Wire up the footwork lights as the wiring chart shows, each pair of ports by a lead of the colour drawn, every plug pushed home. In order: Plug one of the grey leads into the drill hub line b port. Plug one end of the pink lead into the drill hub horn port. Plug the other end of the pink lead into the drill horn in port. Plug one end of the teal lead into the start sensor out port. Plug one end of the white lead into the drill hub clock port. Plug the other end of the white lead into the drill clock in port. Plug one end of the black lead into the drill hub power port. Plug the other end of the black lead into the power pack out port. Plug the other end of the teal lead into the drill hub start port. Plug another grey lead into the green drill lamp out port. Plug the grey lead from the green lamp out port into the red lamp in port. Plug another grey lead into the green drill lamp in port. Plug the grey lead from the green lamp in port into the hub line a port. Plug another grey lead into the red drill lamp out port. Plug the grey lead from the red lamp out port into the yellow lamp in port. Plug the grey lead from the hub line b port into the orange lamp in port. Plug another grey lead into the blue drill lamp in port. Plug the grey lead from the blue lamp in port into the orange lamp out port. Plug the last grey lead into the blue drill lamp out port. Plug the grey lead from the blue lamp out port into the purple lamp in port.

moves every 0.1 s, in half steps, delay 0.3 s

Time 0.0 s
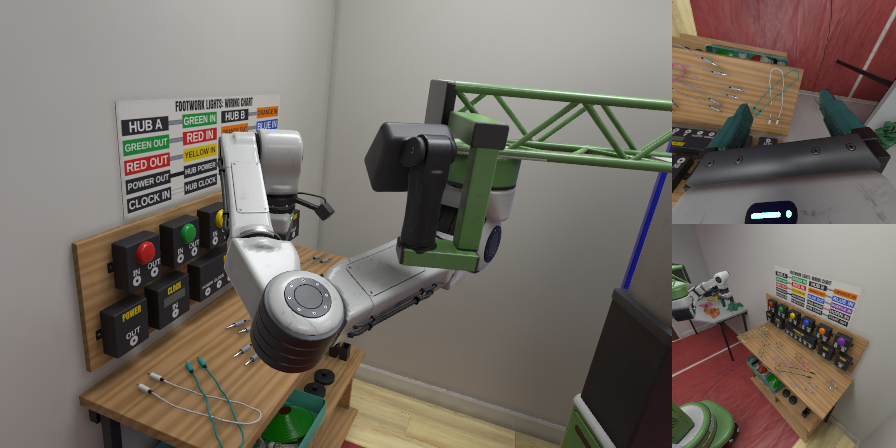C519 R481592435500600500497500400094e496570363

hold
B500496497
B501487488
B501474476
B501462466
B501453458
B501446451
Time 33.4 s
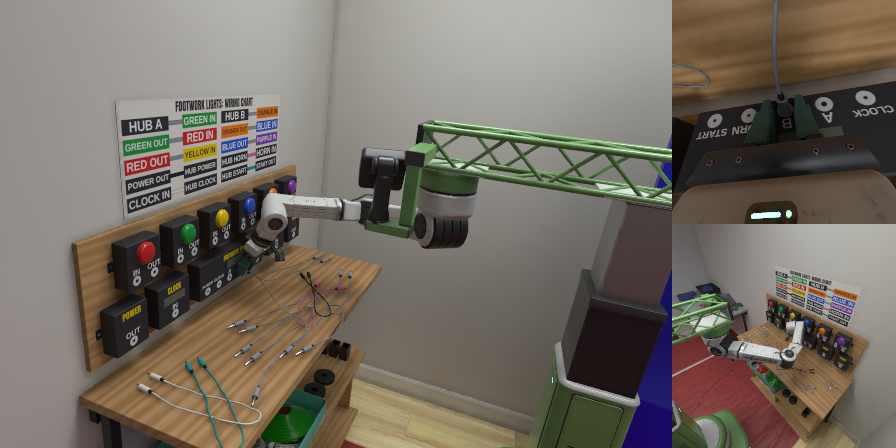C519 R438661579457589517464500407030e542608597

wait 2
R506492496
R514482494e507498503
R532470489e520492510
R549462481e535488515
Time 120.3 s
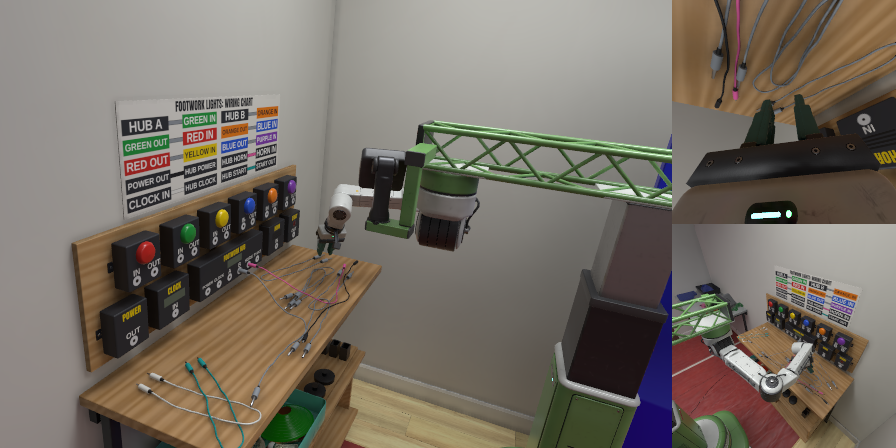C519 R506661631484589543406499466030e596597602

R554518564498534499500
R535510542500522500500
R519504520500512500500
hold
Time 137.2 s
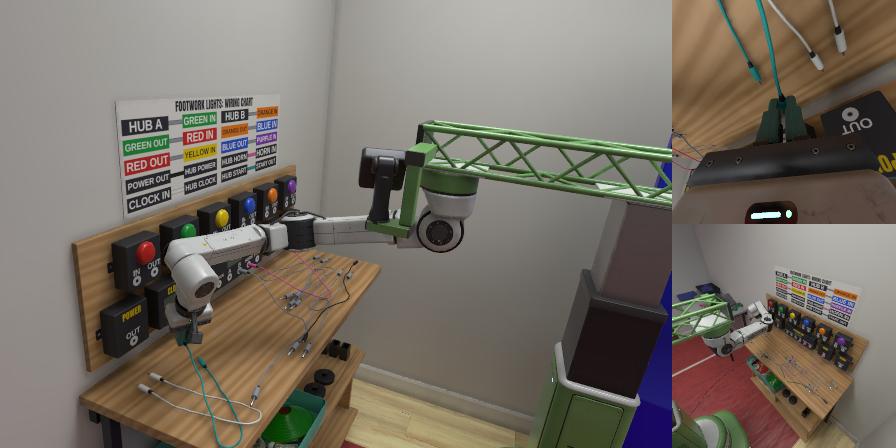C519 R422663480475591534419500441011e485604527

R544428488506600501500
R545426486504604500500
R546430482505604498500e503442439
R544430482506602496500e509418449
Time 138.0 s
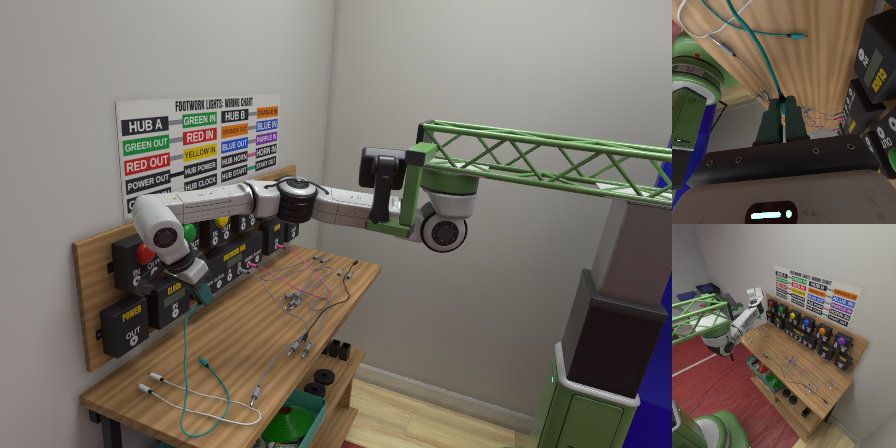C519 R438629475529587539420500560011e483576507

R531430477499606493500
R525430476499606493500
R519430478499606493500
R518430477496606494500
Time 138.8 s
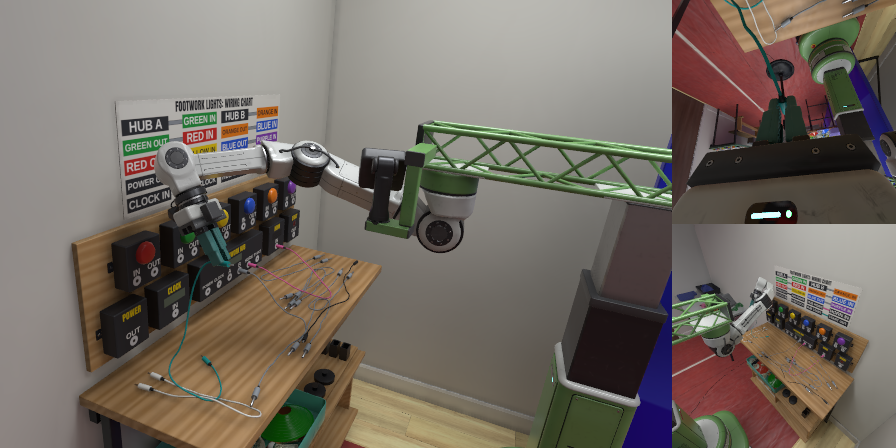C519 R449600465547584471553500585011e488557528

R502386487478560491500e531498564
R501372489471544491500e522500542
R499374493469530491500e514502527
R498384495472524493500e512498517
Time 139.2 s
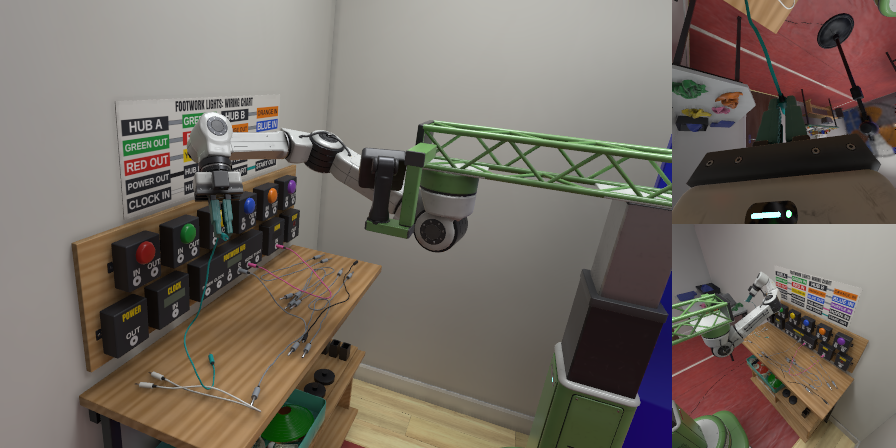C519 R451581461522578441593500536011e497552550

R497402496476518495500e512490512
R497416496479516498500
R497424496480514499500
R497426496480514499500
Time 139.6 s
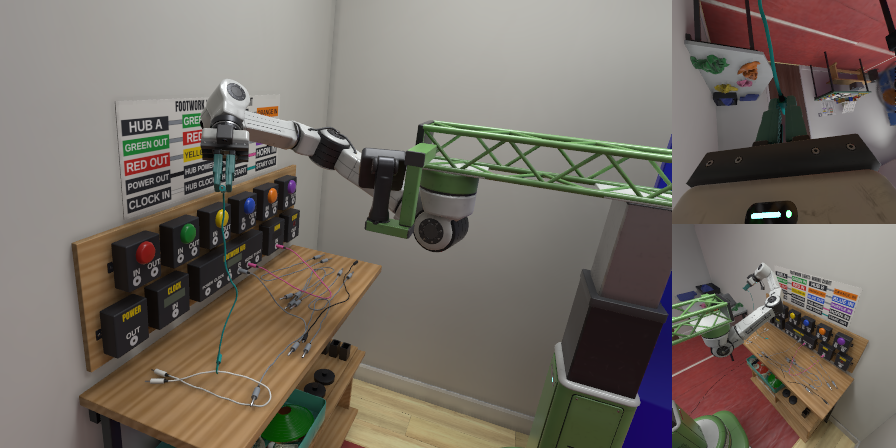C519 R451556460511564424599500515011e501551556

R497424496480514499500
R496424498482514500500
R497420496482514500500e503494499
R497414496479516501500e498502499
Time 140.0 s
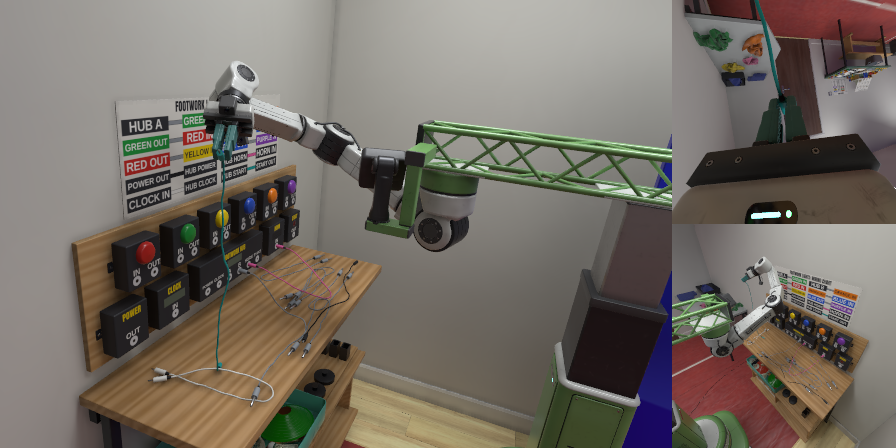C519 R450540459504552415600500504011e504549558

R496408498477518502500
R496402500475518501500
R496414498479514503500
R499436497483510503500
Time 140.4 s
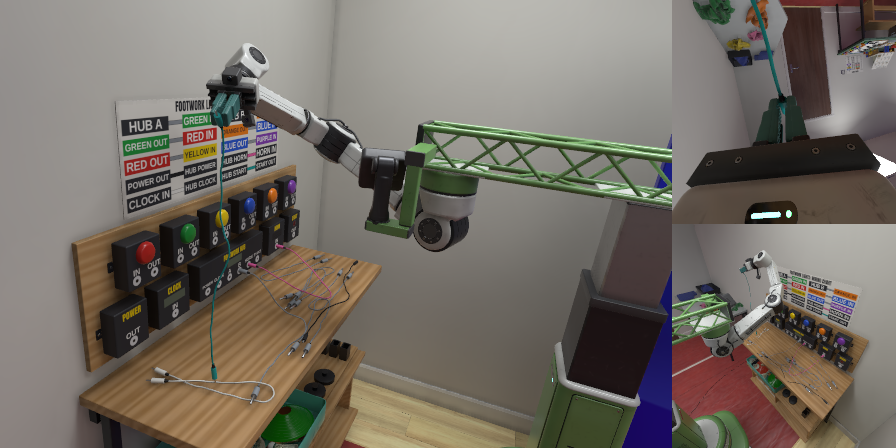C519 R449523459494540408600500493011e505547558

R500466500491508500500
R500486500
hold
hold
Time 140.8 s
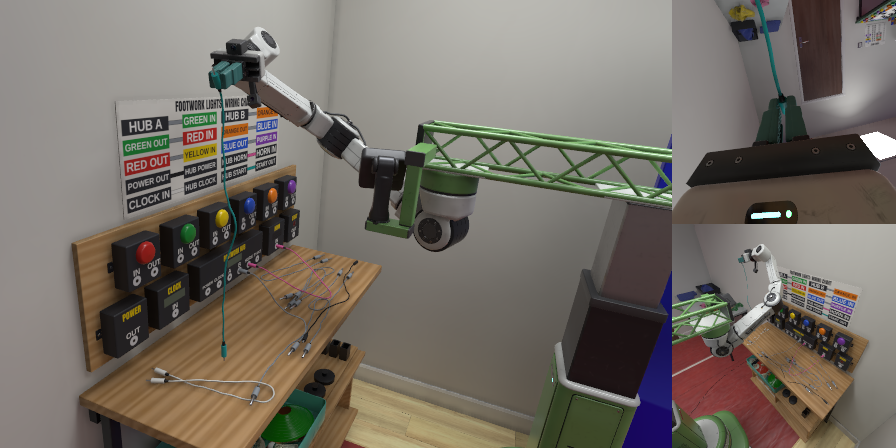C519 R449507459484526405599500484011e507543558

hold
hold
hold
hold
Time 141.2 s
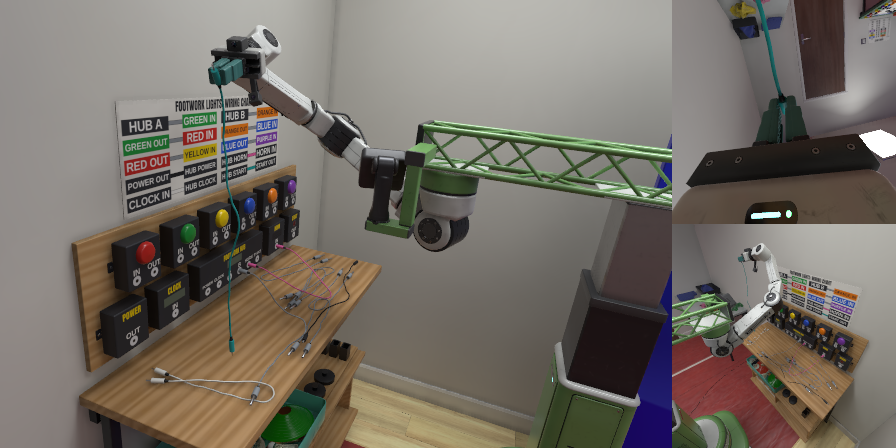C519 R448506459483526405598500483011e507543558

R501500498
hold
hold
hold
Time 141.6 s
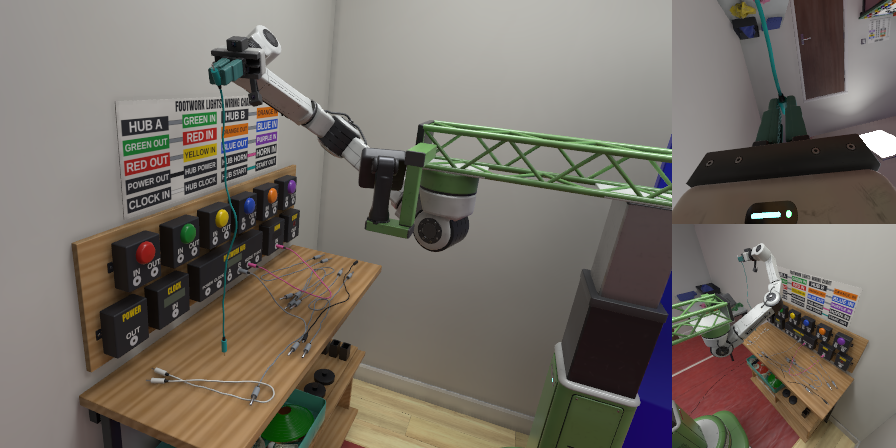C519 R448506458483526405598500483011e507543558

hold
hold
hold
hold
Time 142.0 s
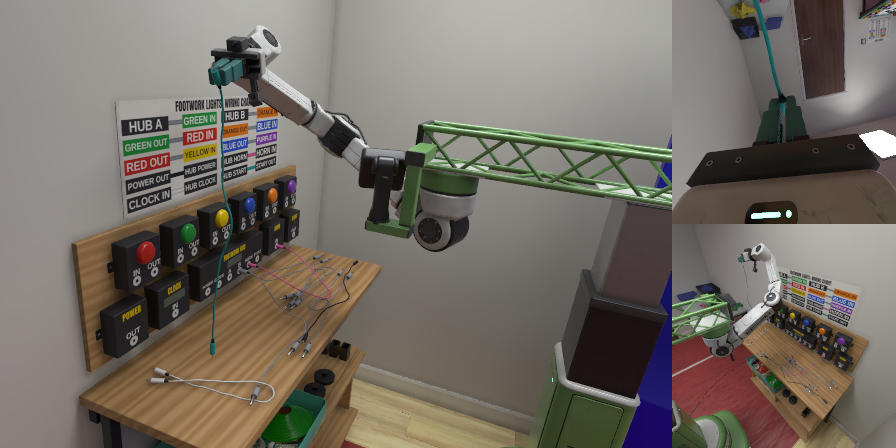C519 R448507458483526405598500483011e507543558

hold
hold
hold
hold
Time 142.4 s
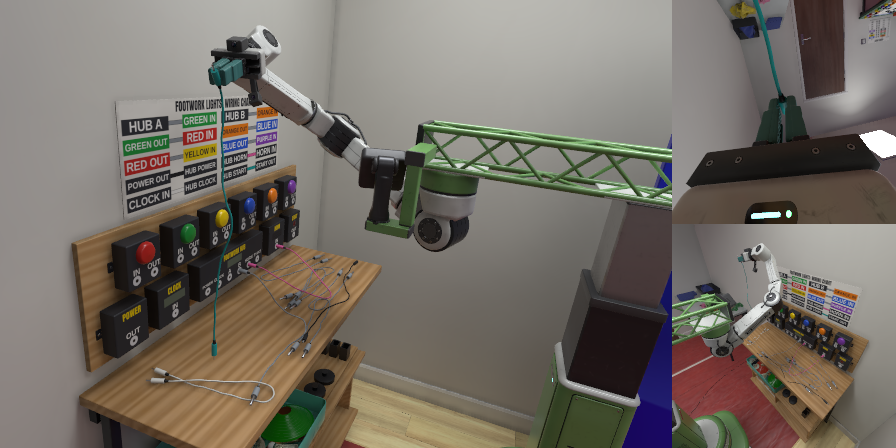C519 R448507458483526405598500483011e507543558

hold
hold
hold
hold
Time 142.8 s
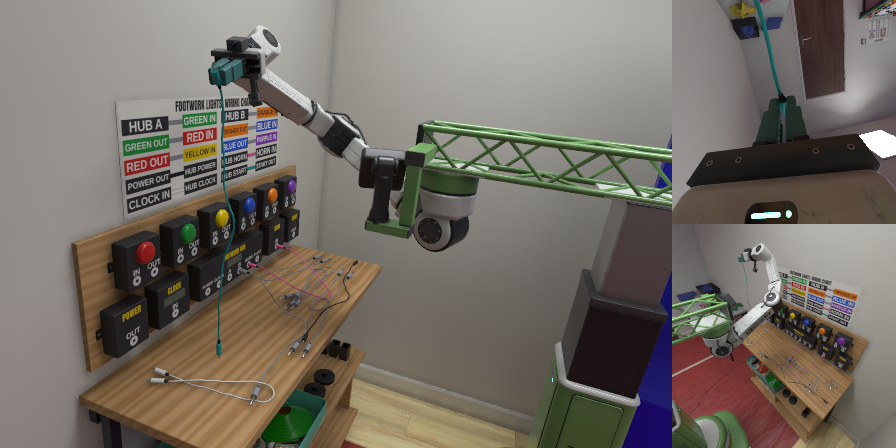C519 R448507458483526405598500483011e507543558

hold
R507500517499504502500
R516502536499512502500
R526504566500524500500
R534508585500532500500
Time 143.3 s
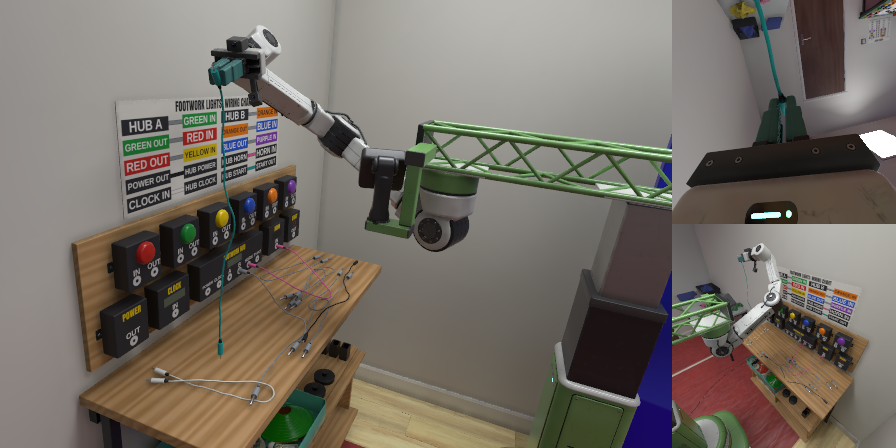C519 R448507458483526405598500483011e507543558

R543508605500536500500
R546508611500538500500
R547508614501540498500e634490572
R545508613501540498500
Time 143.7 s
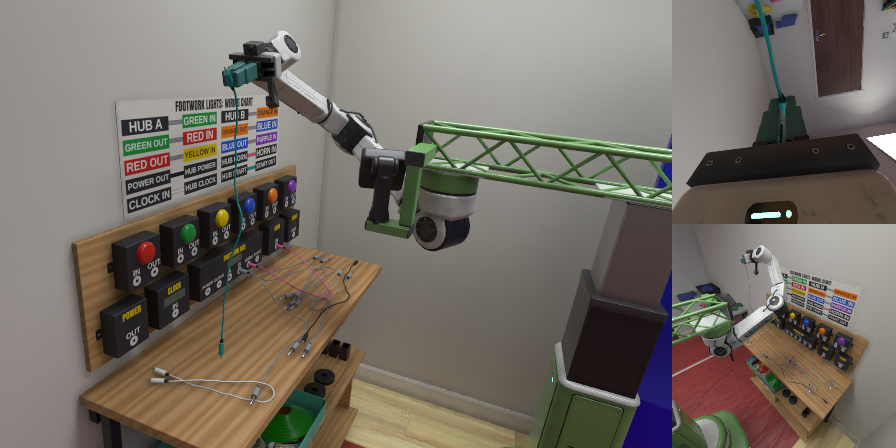C519 R453508470469525409595500468011e519542572

R544508615500540500500
R547508614500540500500
R549508615500540500500
R548510617501540498500e636500508
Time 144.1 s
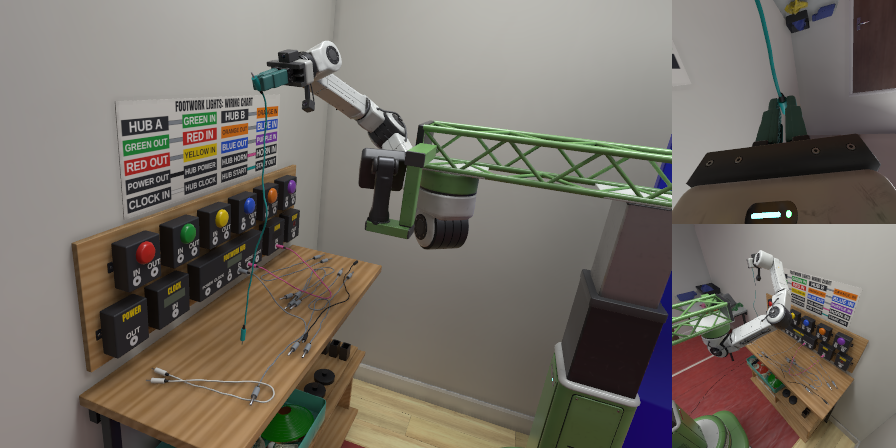C519 R463510494444526421581500442011e547540588

R548510617501540498500e630504498
R548510617502540501500e625508489
R549510615502540501500
R546516611501538498500
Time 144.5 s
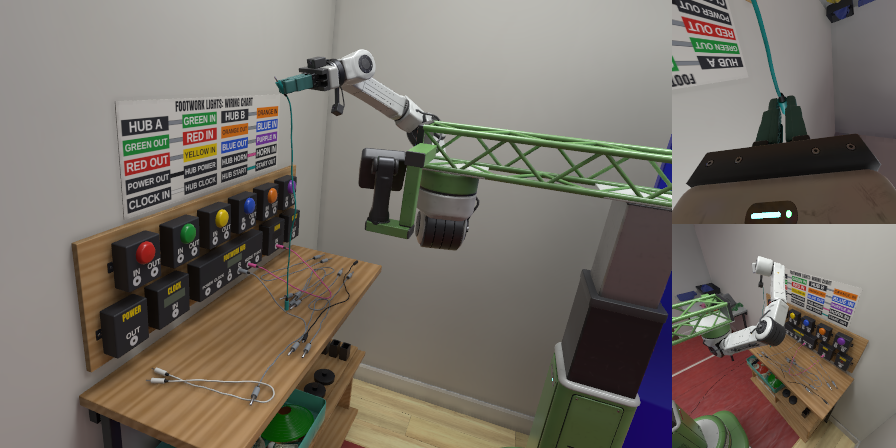C519 R472512518423525441561500421011e577539592

R538532592501530498500
R530552570500520500500
R519574549501512498500e559528488
R510594534501506494500e553518483
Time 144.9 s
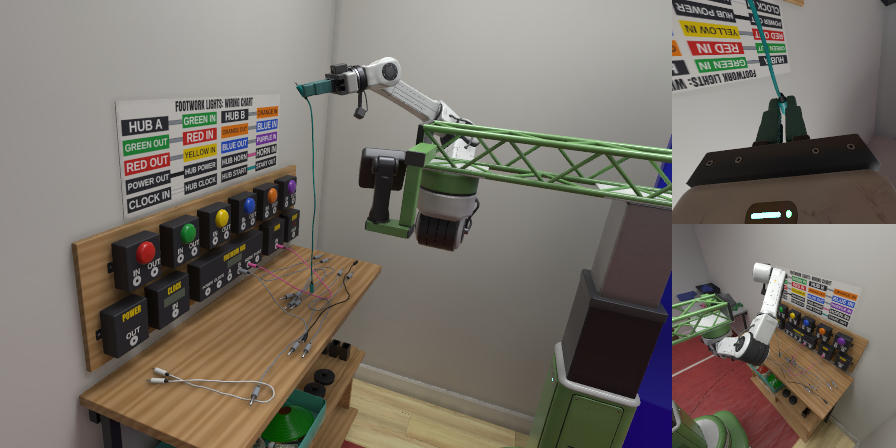C519 R482514542410526465536500407011e603541589

R505608536502506486500
R504618546504508478500
R504624560508512466500
R503630568509514458500
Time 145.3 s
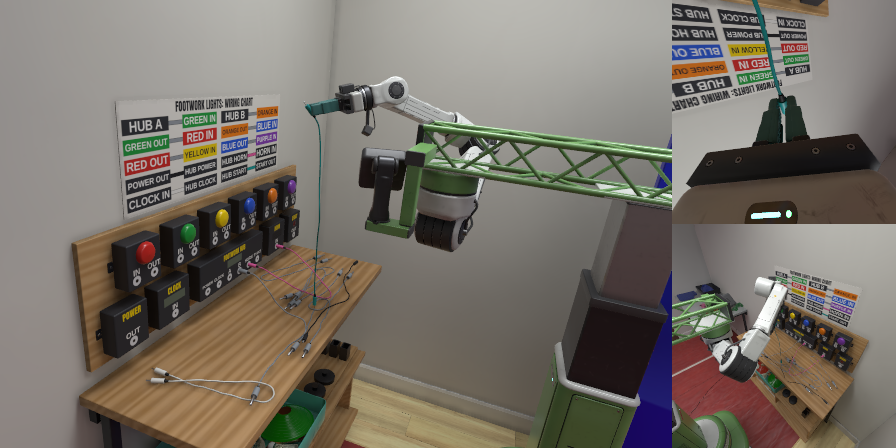C519 R487526553407527475526500404011e616546586

R505630573508516455500e485468490
R506632574508516455500e472472498
R506630574507516454500e462468501
R507628572505516453500e448480515
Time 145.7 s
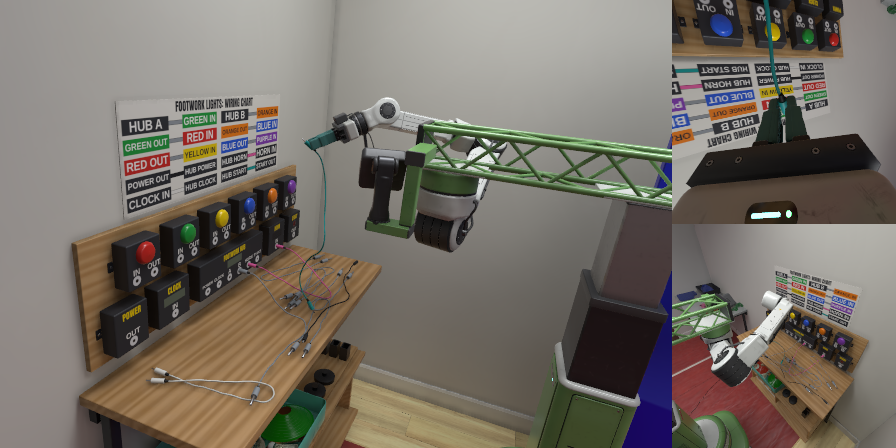C519 R487555566414548483519500402011e619544583

R510622576503516457500e448490521
R513616579502516463500e452498521
R515604587501516474500
R518592595502516483500
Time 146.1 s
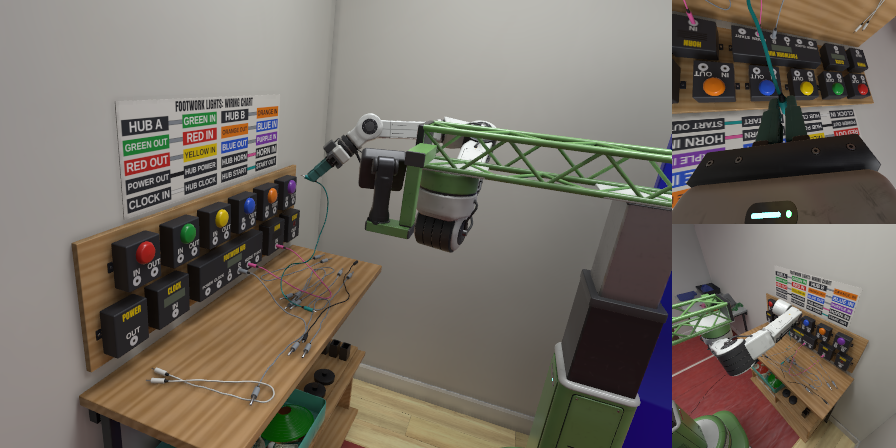C519 R489582581432573495508500400011e611540585

R523584600500516491500
R524580603501518494500
R524578603500518496500
R524578603500516496500
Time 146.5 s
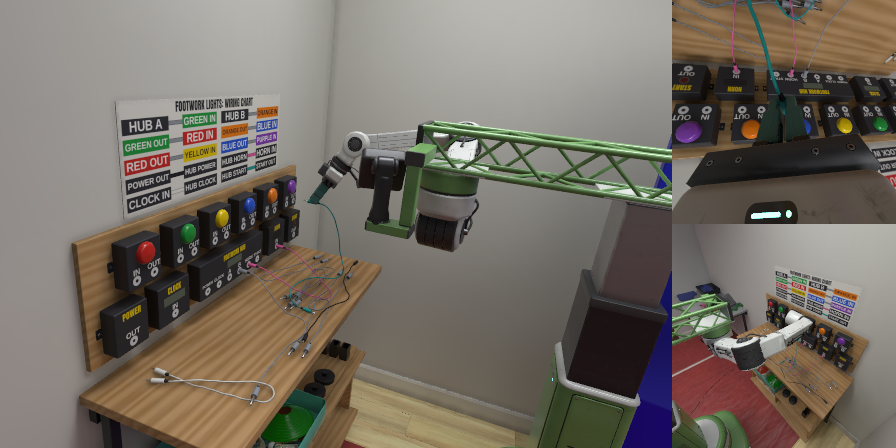C519 R491602597447585501498500400011e604543590

R523578604500516496500
R523578604500516496500
R524578603500518496500
R524578603500518496500
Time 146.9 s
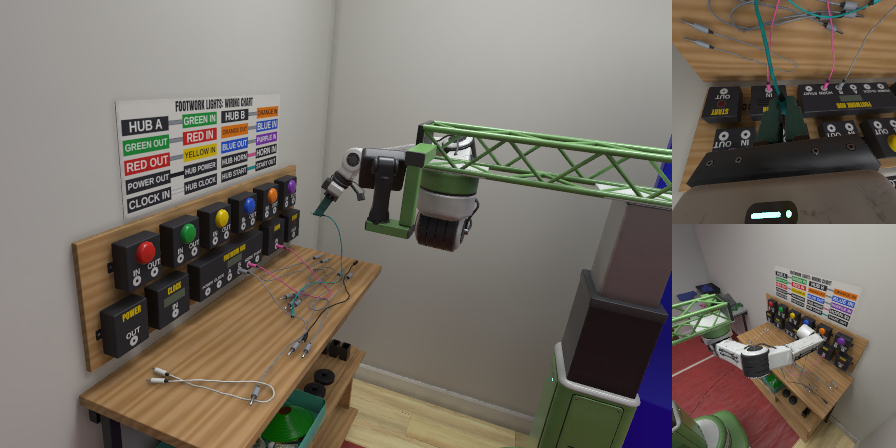C519 R497622621452588507484499401011e603553595

R517576602500516496500
R510574598500514496500
R485568586502512496500
R454560573501510498500
